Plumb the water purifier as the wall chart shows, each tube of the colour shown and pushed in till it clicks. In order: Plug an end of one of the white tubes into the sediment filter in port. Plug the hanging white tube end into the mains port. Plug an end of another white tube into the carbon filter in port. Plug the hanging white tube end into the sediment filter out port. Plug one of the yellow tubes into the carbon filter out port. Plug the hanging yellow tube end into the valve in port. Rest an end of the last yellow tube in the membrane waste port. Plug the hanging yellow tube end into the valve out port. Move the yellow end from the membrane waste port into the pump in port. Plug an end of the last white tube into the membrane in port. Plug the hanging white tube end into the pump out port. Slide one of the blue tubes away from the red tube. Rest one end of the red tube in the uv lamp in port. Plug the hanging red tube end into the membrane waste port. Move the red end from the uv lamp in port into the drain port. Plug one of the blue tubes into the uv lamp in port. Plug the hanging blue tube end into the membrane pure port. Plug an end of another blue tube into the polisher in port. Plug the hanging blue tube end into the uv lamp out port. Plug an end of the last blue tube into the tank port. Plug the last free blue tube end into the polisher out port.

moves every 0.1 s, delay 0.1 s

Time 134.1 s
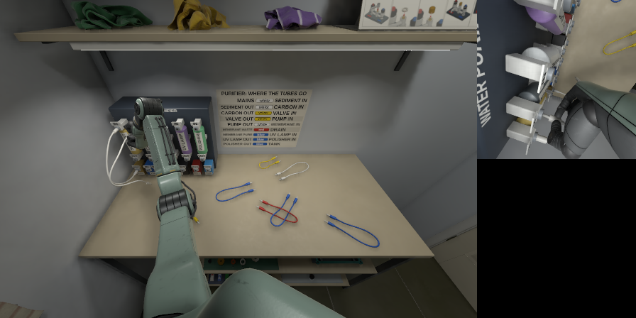C543 R381601405408518535516598490000t523543628i525567631m508554575r486552568e455611320 E437543

R505498502498497499500
R506498502498497499500
R506498502499497500500
R503499503499498500500t504525484i506476484
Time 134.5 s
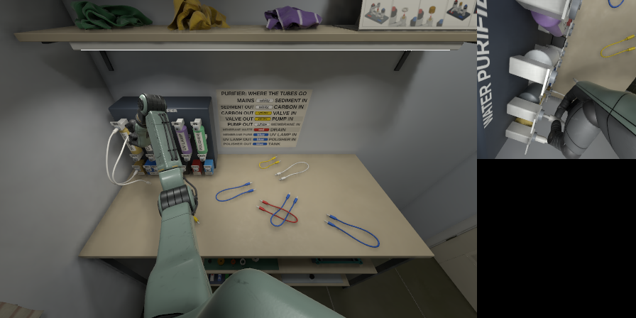C543 R383600405407520531517598488000t523543628i525567631m508554575r486552568e456608322 E437543

R501500504i506476483
R501500506t504526483i506475482
R501500506
R500501507
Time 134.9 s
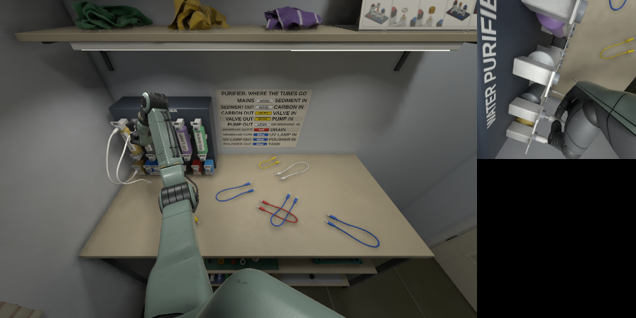C543 R384600406406520529517598488000t522543628i524567631m508554575r486552568e457606323 E437543

R499502507
hold
hold
hold
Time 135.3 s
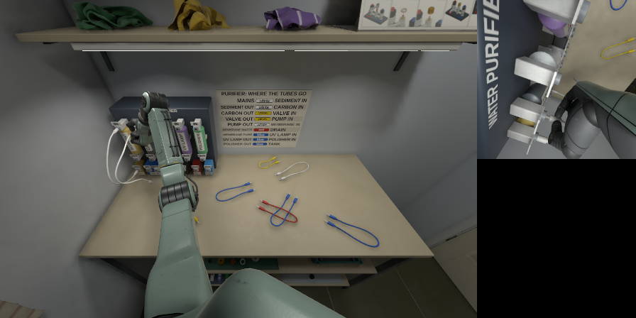C543 R383600408406520529517598488000t522543628i524567631m508554575r486552568e456605324 E437543

hold
hold
hold
hold
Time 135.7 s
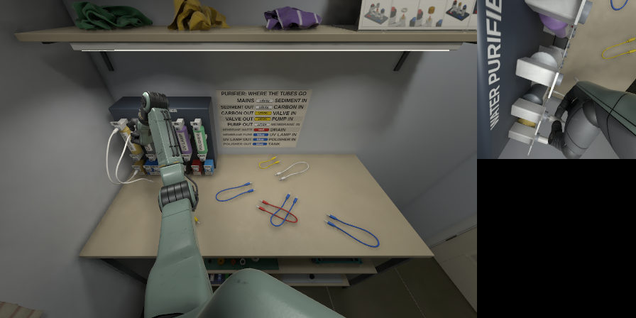C543 R383600408406520529517598488000t522543628i524567631m508554575r486552568e457605324 E437543

hold
hold
hold
hold
R500502502
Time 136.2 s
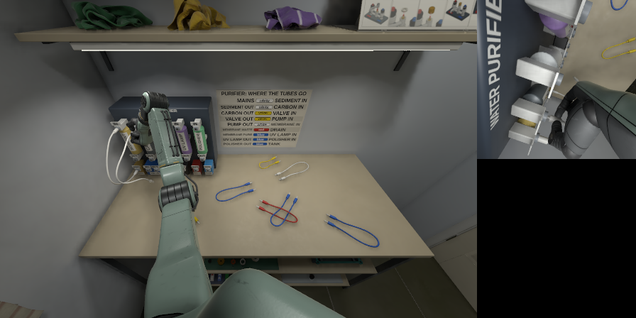C543 R383600408406520529517598488000t522543628i524567631m508554575r486552568e456605324 E437543

R500503503
R500502507
R500500511
R500500516
R499499520
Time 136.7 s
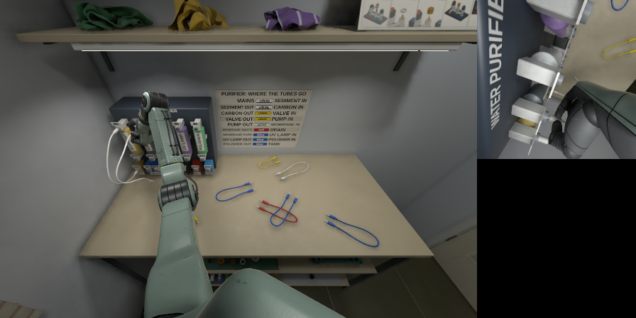C543 R383600409406520529517598488000t521543628i524568631m508554575r486552568e456604325 E437543

R499496518
R501493514
R500493513
Ri506473480
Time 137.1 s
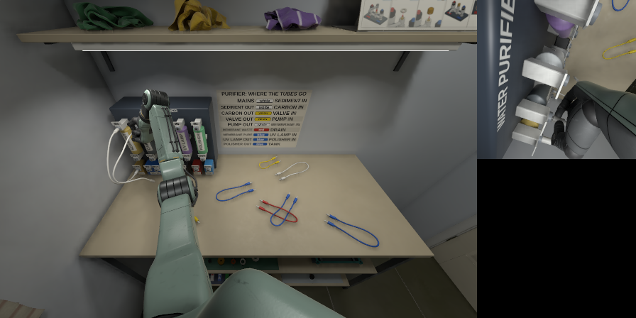C543 R383600411406521529517598487000t517545627i524569631m508554575r486552568e457601326 E437543

Rt509523486i506473481
hold
hold
R501497509
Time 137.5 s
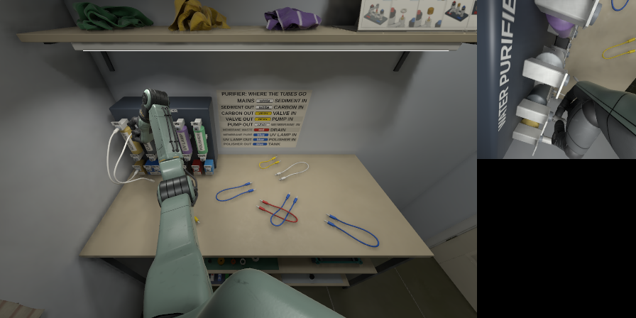C543 R383600411406521529517598486000t517546626i524570631m508554575r486552568e457601326 E437543

R500500505
R501502501
R501503499
R501503499
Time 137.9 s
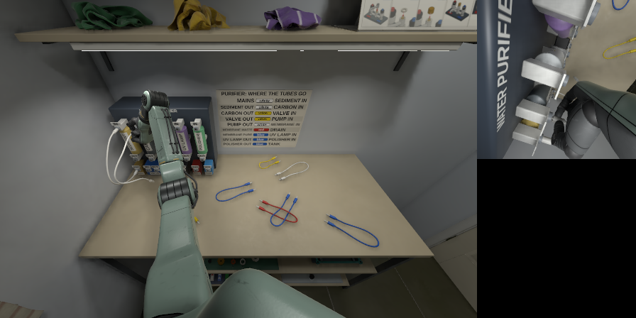C543 R383600410406520529517598487000t517545627i525569631m508554575r486552568e456603325 E437543

hold
R500502500t509525484
hold
hold
